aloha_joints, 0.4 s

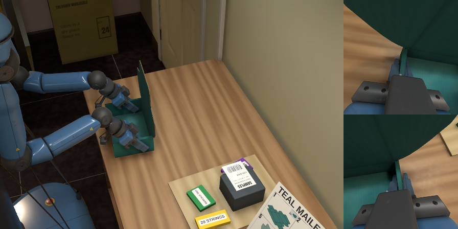R joints -11 -13 109 -19 -62 24, 483 -202 35, 60 -18 -78, -19 -98 7, 15. L joints -28 1 95 -12 -61 19, 531 24 31, 59 -11 -80, -19 -98 -1, 13. Torso joints 711. Base. Camera 105 -1341 1331, 29 66 -69, 91 -42 -2
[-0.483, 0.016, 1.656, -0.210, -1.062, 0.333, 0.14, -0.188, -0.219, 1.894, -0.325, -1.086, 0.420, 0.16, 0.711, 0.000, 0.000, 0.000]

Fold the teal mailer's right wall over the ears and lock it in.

[-0.480, 0.015, 1.642, -0.220, -1.034, 0.336, 0.07, -0.180, -0.214, 1.824, -0.343, -1.027, 0.433, 0.12, 0.710, 0.000, 0.000, 0.000]
